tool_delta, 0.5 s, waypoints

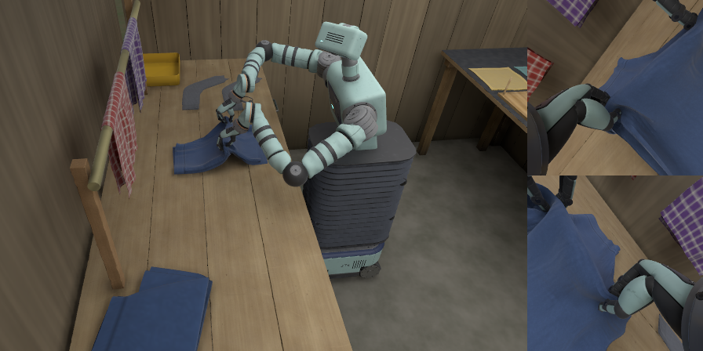R -134 1010 1500, 0 100 0, -96 0 -28, 1, tips 14 16 104, 16 29 100, 4 30 101. L -108 1012 1327, 1 100 0, 100 -1 1, 0, tips 16 -47 97, 17 -60 105, 5 -55 106. Base. Camera 1893, 2 66 75, 100 -4 0

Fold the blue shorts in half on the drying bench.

R500500510500500500499t503535486i497487491m500496497 L500500510t501483489i500520493m500516493 B500500500
